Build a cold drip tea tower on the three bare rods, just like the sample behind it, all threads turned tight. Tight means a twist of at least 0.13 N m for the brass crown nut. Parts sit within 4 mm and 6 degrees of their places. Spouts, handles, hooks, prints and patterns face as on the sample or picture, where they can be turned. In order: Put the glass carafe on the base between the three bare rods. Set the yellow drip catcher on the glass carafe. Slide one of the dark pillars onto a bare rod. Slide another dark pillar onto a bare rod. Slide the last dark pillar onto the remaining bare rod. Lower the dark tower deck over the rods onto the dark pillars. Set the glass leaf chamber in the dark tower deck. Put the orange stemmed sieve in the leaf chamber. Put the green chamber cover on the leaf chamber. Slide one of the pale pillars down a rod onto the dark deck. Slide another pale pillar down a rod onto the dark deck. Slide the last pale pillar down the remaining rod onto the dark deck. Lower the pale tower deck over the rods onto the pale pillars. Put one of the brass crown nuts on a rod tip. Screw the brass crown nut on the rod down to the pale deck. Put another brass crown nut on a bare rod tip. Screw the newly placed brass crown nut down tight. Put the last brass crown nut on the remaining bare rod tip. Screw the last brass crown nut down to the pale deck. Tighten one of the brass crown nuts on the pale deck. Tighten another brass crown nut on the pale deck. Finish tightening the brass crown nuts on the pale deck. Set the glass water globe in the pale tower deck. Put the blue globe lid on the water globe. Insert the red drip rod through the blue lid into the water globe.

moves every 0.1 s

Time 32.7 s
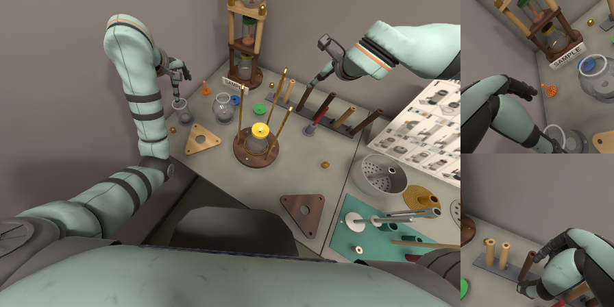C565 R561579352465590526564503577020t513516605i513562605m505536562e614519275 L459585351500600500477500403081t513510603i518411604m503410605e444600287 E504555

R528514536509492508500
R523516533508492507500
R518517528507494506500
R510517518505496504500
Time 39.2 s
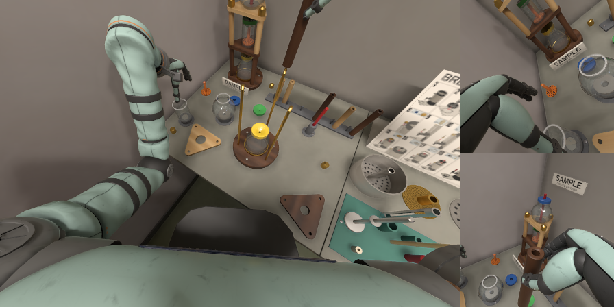C565 R531531337443582503505500600006t513527604i513555605m506538552e614507267 L459585351500600500477500403081t513510603i518411604m503410605e443600287 E504555

hold
hold
R498501499
R498503499
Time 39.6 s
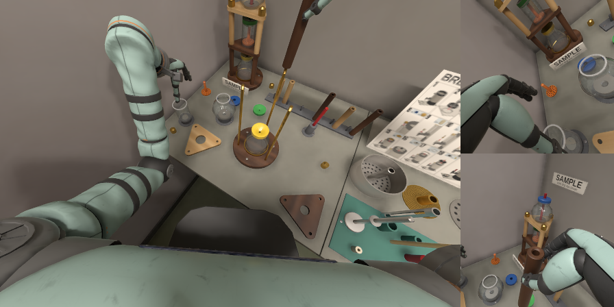C565 R531532337443582503506500600006t513527604i513555605m506538552e614507267 L459585351500600500477500403081t513510603i518411604m503410605e443600287 E504555

R499504498501500499500
R499503498
R499503499
R499502499
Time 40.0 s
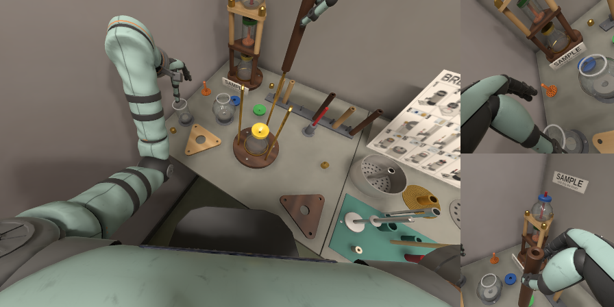C565 R531534337443582504505499600006t513527604i513555605m506538552e614508268 L459585351500600500477500403081t513510603i518411604m503410605e443600287 E504555

hold
R499499499
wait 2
R499503496
R499509495
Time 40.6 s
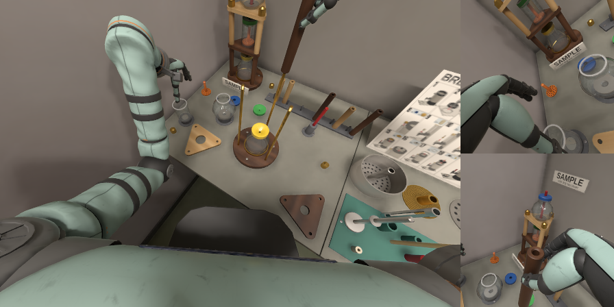C565 R531535336443582504506499600006t513527604i513555605m506538552e614508267 L459585351500600500477500403081t513510603i518411604m503410605e443600287 E504555

R499518496
R500527498e502507502
R500533499e502510504
R499537499e502512506
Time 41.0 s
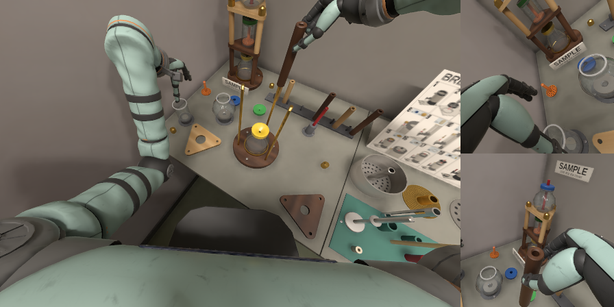C565 R531544336443582504506499600006t513527604i513555605m506538552e616511268 L459585351500600500477500403081t513510603i518411604m503410605e443600287 E504555

R499539498
R499539498
R499539498
R499539498
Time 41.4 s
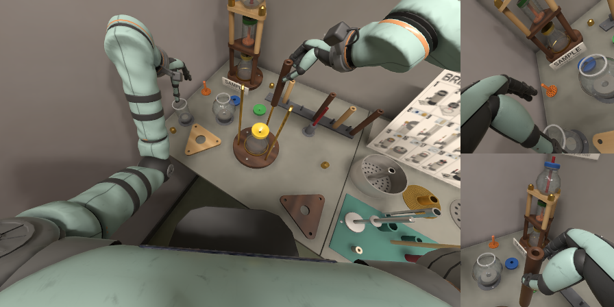C565 R531565336443582504505499600006t513528604i512555605m506538552e617518271 L459585351500600500477500403081t513510603i518411604m503410605e443600287 E504555

R499539498
R499539498
R499539498
R499539498
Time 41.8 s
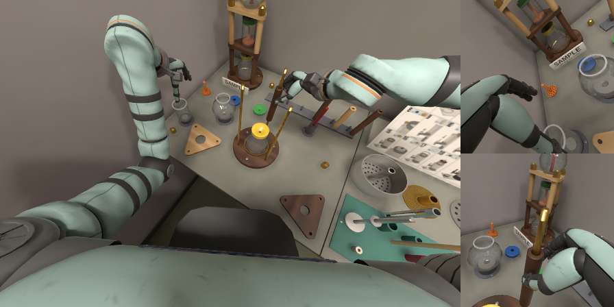C565 R530583335443582504505499600006t513528604i512556605m506538552e617528275 L459585351500600500477500403081t513510603i518411604m503410605e443600287 E504555

R499538498
R499536498e497523508
R499528498
R499518498
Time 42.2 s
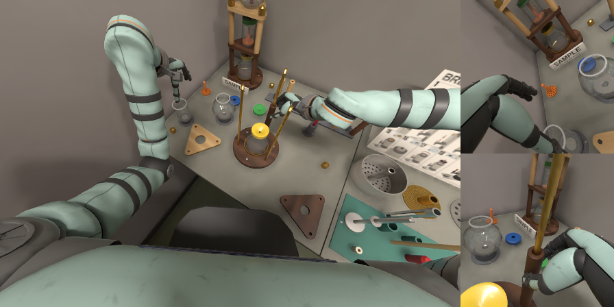C565 R530598335443582504505499600006t512528604i512556605m506538552e616538277 L459585351500600500477500403081t513510603i518411604m503410605e443600287 E504555

R499511498
R499507498
R500503499t502512496
R499500499
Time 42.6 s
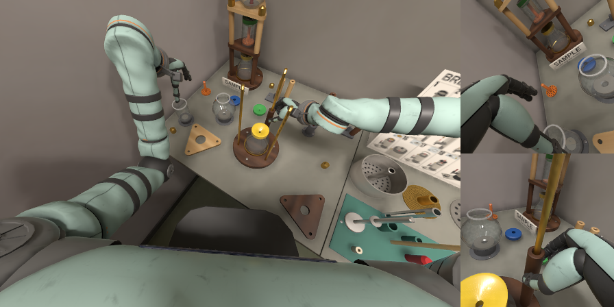C565 R530602335443582504505499600006t513528604i512556605m506538552e616541278 L459585351500600500477500403081t513510603i518411604m503410605e443600287 E504555

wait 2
Rt501509498i502488497
Rt500503499i500496499
Rt500499500i500501500
Rt500499500i500501500
Rt500498500i500501500
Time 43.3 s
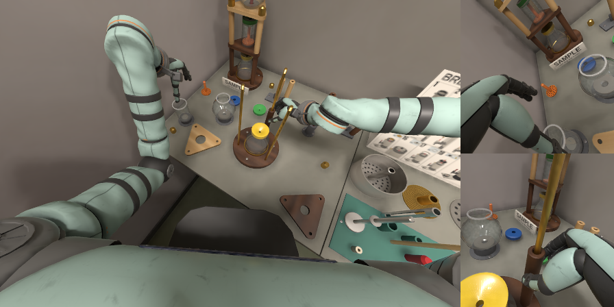C565 R530603335443582504505499600007t513527604i512558605m506538552e616541278 L459585351500600500477500403081t513510603i518411604m503410605e443600287 E504555

Rt500497500i500502500
Rt500492500i500505500m500500502
Rt500491500i500506500m500499505
R500498499i500503500m500498506
Ri501500500m500499506
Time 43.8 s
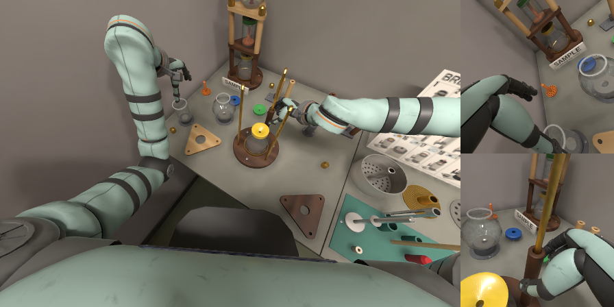C565 R530603335443582504506499600019t512519604i512564605m506536557e616541278 L459585351500600500477500403081t513510603i518411604m503410605e443600287 E504555

R500497499t500498500m500500505
R504492499
R508487498i500499500
R510483498m500500501
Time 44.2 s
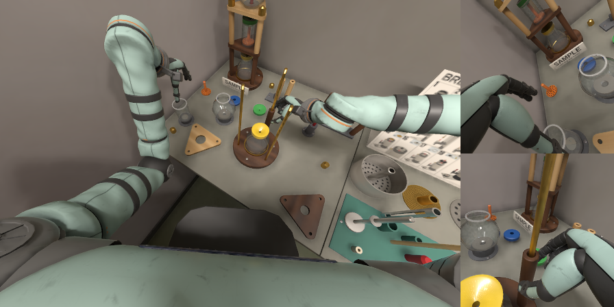C565 R532600335443582504505499600020t512517604i513563605m506536561e617539276 L459585351500600500477500403081t513510603i518411604m503410605e443600287 E504555

R511482498
R511481498
R513482500500501500500
R520486505499504500500
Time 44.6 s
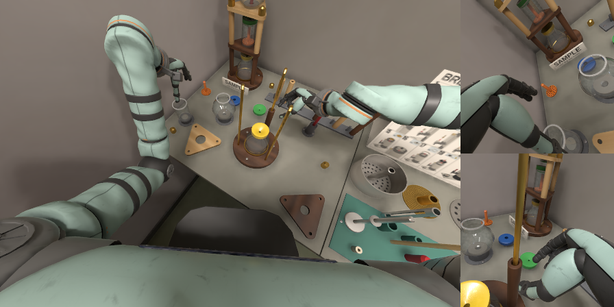C565 R537593335443582504506499600019t512517604i513562605m506536562e620532271 L459585351500600500477500403081t513510603i518411604m503410605e443600287 E504555

R527490510499507500500
R536494515500511500500
R543497518500514500500
R546498519500515500500
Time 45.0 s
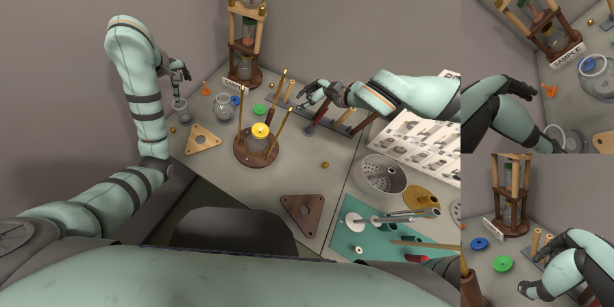C565 R554590342444582512522500598019t512517604i513562605m506536562e623529265 L459585351500600500477500403081t513510603i518411604m503410605e443600287 E504555

R546498518500515500500e504496490
R546495517500515500500e503495491
R546493516500515500500e502496493
R542494515500513500500
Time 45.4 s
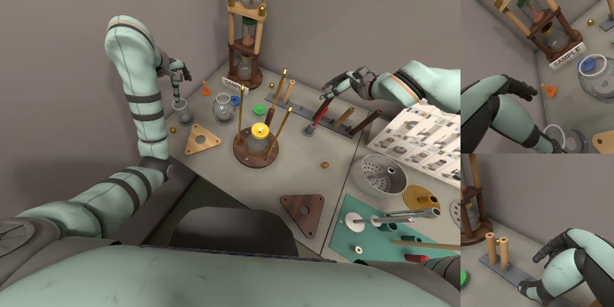C565 R575589351448582524543501590019t512517604i513562605m506536562e625528260 L459585351500600500477500403081t513510603i518411604m503410605e443600287 E504555

R535496512500512500500
R522502507500508499500
R511506504501504499500
R504504501
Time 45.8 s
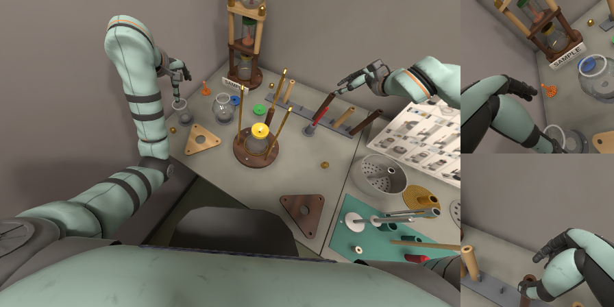C565 R586590355451582531554501584019t512517604i513562605m506536562e625528259 L459585351500600500477500403081t513510603i518411604m503410605e443600287 E504555

hold
hold
hold
hold
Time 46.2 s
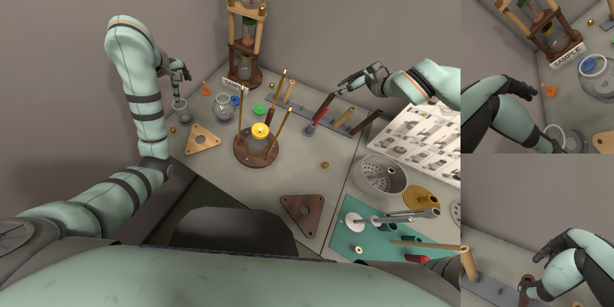C565 R587590355452582531554500584019t512517604i513562605m506536562e625529259 L459585351500600500477500403081t513510603i518411604m503410605e443600287 E504555

R498506500
R498513501500501499500
R499516501
R499517500500500500500
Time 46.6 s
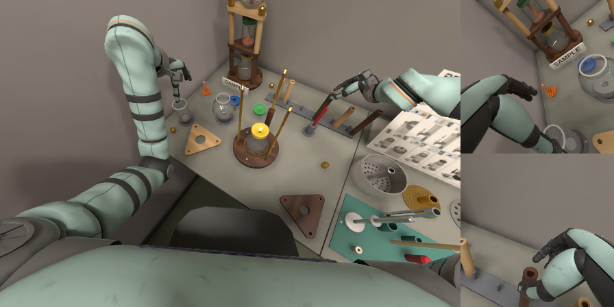C565 R587597356452582531555500584019t512517604i513562605m506536562e625531261 L459585351500600500477500403081t513510603i518411604m503410605e443600287 E504555

R499518499
R499517498
R499513498
R499509499
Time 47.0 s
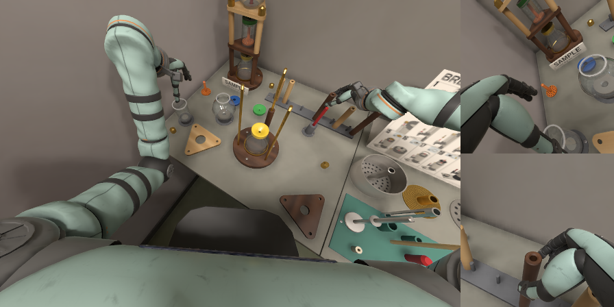C565 R587604356452582531555500584019t512517604i513562605m506536562e625536262 L459585351500600500477500403081t513510603i518411604m503410605e443600287 E504555

R499504499
hold
hold
Rt501504500i500495500
hold
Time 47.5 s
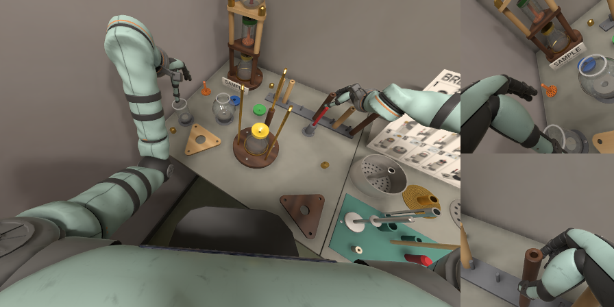C565 R587605356452582531555500584018t512518604i513562605m506536562e625537263 L459585351500600500477500403081t513510603i518411604m503410605e443600287 E504555

Ri500495500
Rt500503501i500495500
Rt500503501i500495500
Rt500503500i500495500
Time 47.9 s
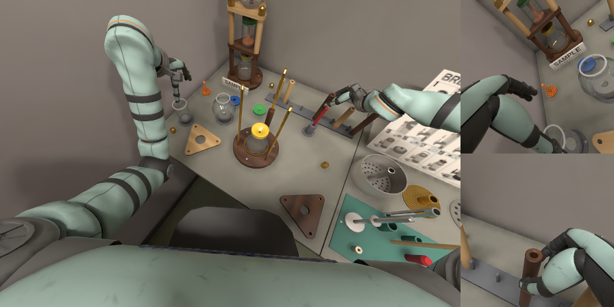C565 R587605356452582531555500584010t513522605i513555606m506536562e625537263 L459585351500600500477500403081t513510603i518411604m503410605e443600287 E504555

Rt500505500i500494500
Rt500502499i500498499
Rt500507498i501493498
Rt501513496i502489496m500500498
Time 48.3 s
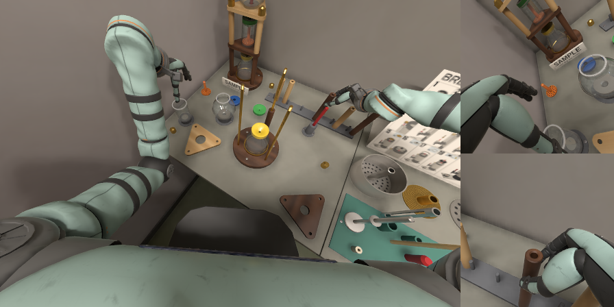C565 R587605356452582531555500584008t513523604i513553605m506536562e625537263 L459585351500600500477500403081t513510603i518411604m503410605e443600287 E504555

Rt501516495i502485495m500500497
hold
R499494499m500500497
R499487499m500500497
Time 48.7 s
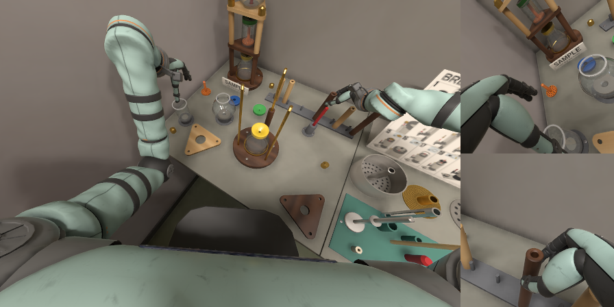C565 R587604356452582531555500584007t513525604i513552605m506537558e625536262 L459585351500600500477500403081t513510603i518411604m503410605e443600287 E504555

R498481499
R497477498
R491474496500497500500m500500497
R482471493500494500500
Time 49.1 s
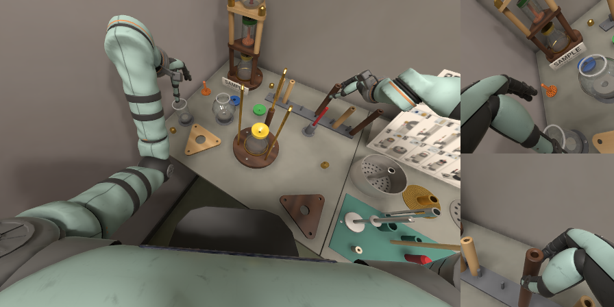C565 R584594355451582530552500585007t513525604i513552605m506537555e625532261 L459585351500600500477500403081t513510603i518411604m503410605e443600287 E504555

R474467490500492500500e497482498
R467464487500490500500
R463462485500488500500m500501499
R463462484500487500500
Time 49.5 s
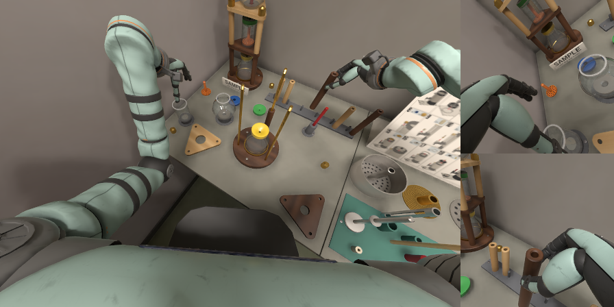C565 R572580350448582523540500591007t513525604i513552605m506537554e625524258 L459585351500600500477500403081t513510603i518411604m503410605e443600287 E504555

R464461484500486500500
R465461484500485500500
R465461482500485501500
R467460480500484501500
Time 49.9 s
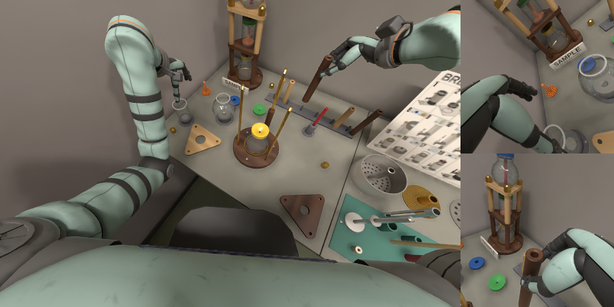C565 R555562341444582510517500599007t513525604i513552605m506538553e623518257 L459585351500600500477500403081t513510603i518411604m503410605e443600287 E504555

R469459478499482500500
R470459476499481500500
R472461472500481501500
R473463469500481501500
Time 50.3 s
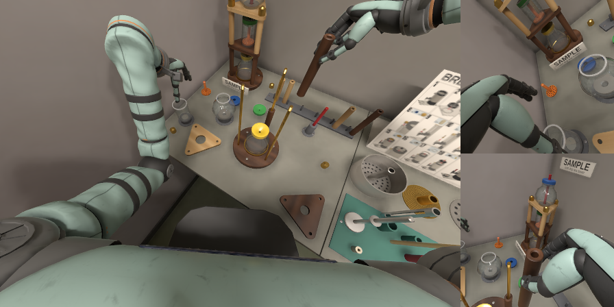C565 R542545329443582494489500599007t513525604i513552605m506538553e622514256 L459585351500600500477500403081t513510603i518411604m503410605e443600287 E504555

R474464467500481501500
R475466464500482501500e496490499
R477471465500483500500
R480477468500485500500
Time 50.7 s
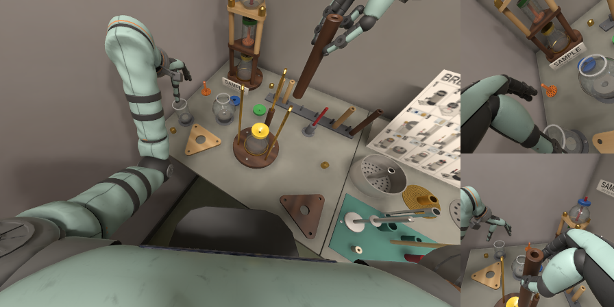C565 R532532314447582480463499593007t513525604i513552605m506538553e621510255 L459585351500600500477500403081t513510603i518411604m503410605e443600288 E504555

R485487476499489501500
R490498485499493501500
R494503492499496500500
R498501496
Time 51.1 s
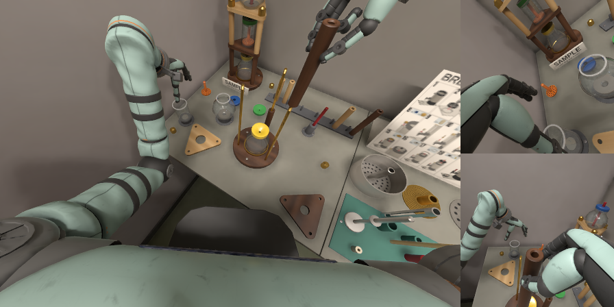C565 R529531308449582474455500589007t513525604i513552605m506538553e621510256 L459585351500600500477500403081t513510603i518411604m503410605e443600287 E504555

R499499498
hold
hold
R499500499502500500500
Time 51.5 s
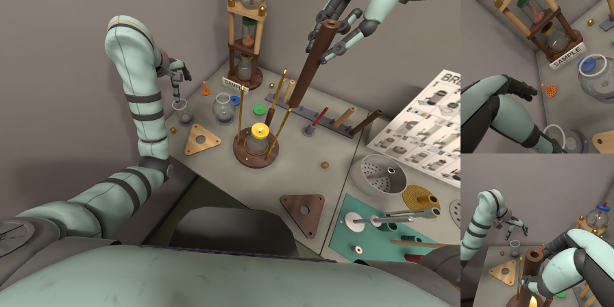C565 R529531308449582474455500589007t513525604i513552605m506538553e621510256 L459585351500600500477500403081t513510603i518411604m503410605e443600287 E504555

R499502498503500501500
R499503498
R499503499501500500500
R499502499
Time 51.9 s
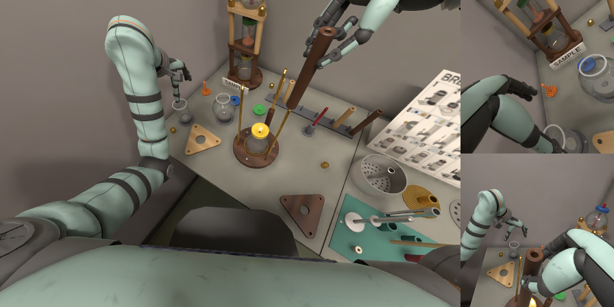C565 R529533308448582476455497589007t513525604i513552605m506538553e621510255 L459585351500600500477500403081t513510603i518411604m503410605e443600288 E504555

R499502499
hold
hold
hold
R499504498
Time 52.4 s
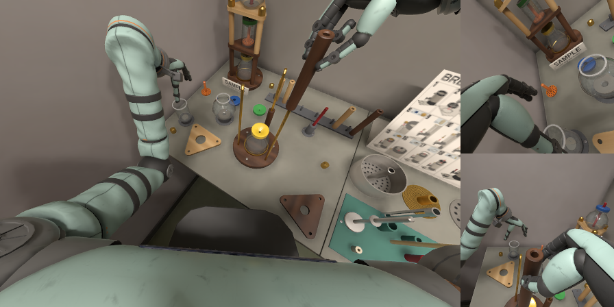C565 R529534308448582476455497589007t513525604i513552605m506538553e622511255 L459585351500600500477500403081t513510603i518411604m503410605e443600287 E504555

R499511498
R500519499
R500527499
R499534499
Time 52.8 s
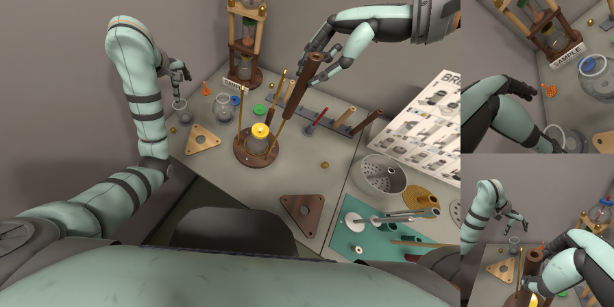C565 R529543308448582476455497589007t513525604i513552605m506538553e623513255 L459585351500600500477500403081t513510603i518411604m503410605e443600287 E504555

R499538499
R499539499e501507505
R499538499
R499538499
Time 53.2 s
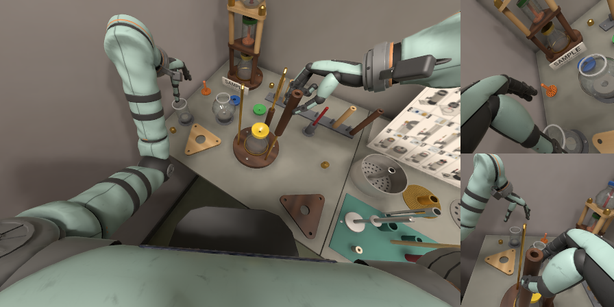C565 R529558308448582476455497589007t513525604i513552605m506538553e623517257 L459585351500600500477500403081t513510603i518411604m503410605e443600288 E504555

R500538498
R500539498
R500538499
R499538499
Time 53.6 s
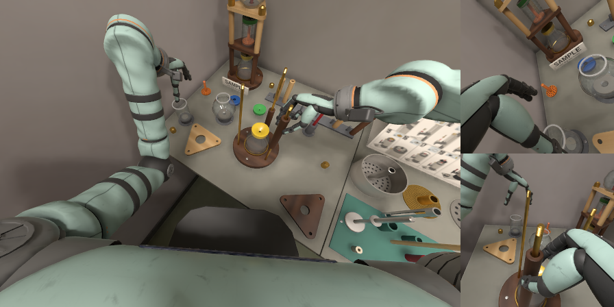C565 R529576307448582476455497589007t513525604i513552605m506538553e623523261 L459585351500600500477500403081t513510603i518411604m503410605e443600288 E504555

R499538500t502514496i503485494m500500499
R499537499
R499535499
R500526499
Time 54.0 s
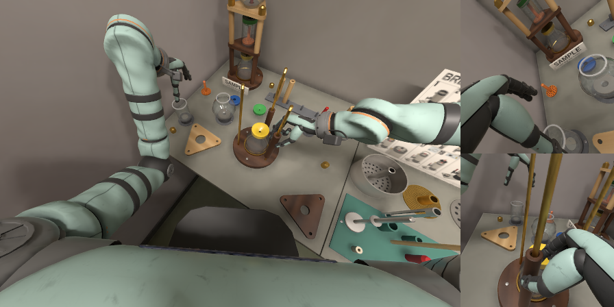C565 R529596308448582476455497589008t513524604i514552605m506538553e623533266 L459585351500600500477500403081t513510603i518411604m503410605e443600287 E504555

R500517499
R499511499
R499506499
R499502499
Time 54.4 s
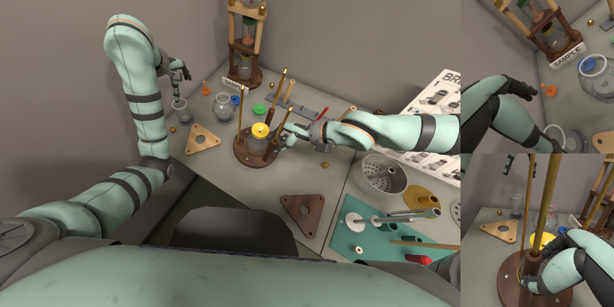C565 R529602308448582476455497589008t513524604i514552605m506538553e623538267 L459585351500600500477500403081t513510603i518411604m503410605e444600287 E504555

hold
hold
Rt501511497i501489496 L499498499500504500500e487498502
Rt500504499i500496499 L499498499500509500500e477497503
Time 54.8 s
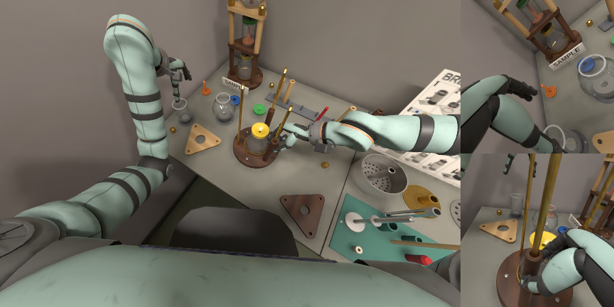C565 R529602308448582476455497589008t514524604i514552605m506538553e623538267 L459585351500600500475500403081t513510603i518411604m503410605e441600288 E504555

Rt500499500i500501500 L499499499500513499500e474496504
Rt500499500 L499499499500515499500e474496504
Rt500498500i501502500 L499498499500516500500e475494504
R500498499t500498500i500502500 L499497499500517500500e478493503
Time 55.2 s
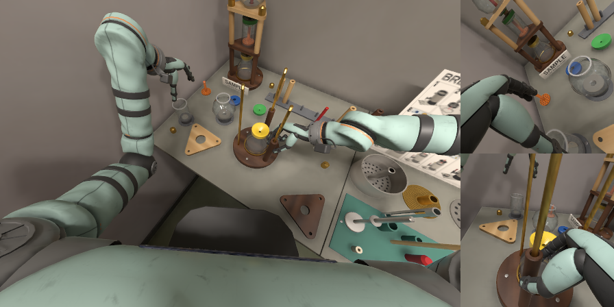C565 R529602308448582476455497589011t513522604i514554605m506538553e623538267 L459585351499600500454500411081t513510603i518411604m503410605e430598289 E504555

R504493500t500494500i500506500m500500502 L499498498500516499500
R507486502i500507500m500499505 L499498498500515499500
R509482503i499506500m500499507e499474497 L500498499500513500500
R510481504t499498500m500499506e498475496 L500498499500510500500e493496503
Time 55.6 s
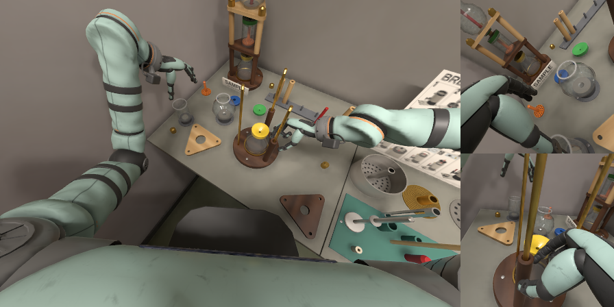C565 R532598309448582476455497589018t513517604i514561605m506537557e623531266 L459585351500600500435500424081t513510603i518411604m503410605e426596291 E504555

R510481506500501499500m499500505e501481492
R511481507500503499500e501486491
R513483511500509499500e501488491
R514486516500514498500m500500501e501494493
